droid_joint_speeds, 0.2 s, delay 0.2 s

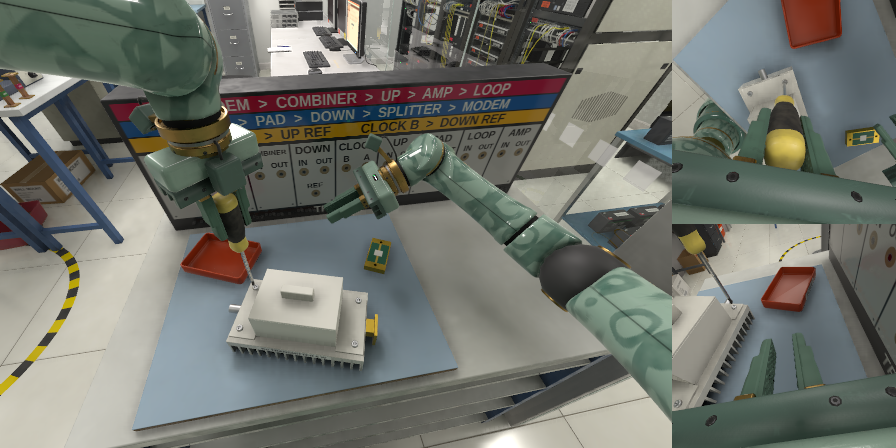R joints 65 26 -49 71 -95 88 86, 569 -53 128, -8 88 -46, 100 10 0, 20. L joints 137 24 -119 104 148 -88 134, 452 101 228, -1 0 -100, 67 -74 -1, 29. Torso joints 303. Base. Head -7 44. Camera 161 -10 492, 71 -9 -70, -12 -99 0

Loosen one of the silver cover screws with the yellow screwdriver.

[0.00, 0.00, 0.00, -0.01, 0.00, 0.00, 0.00, 0.82, -0.39, 0.13, 0.49, 0.01, -0.11, -0.48, -1.72, 1.00, 0.000, 0.000, 0.000, 0.00, 0.00, 0.00]
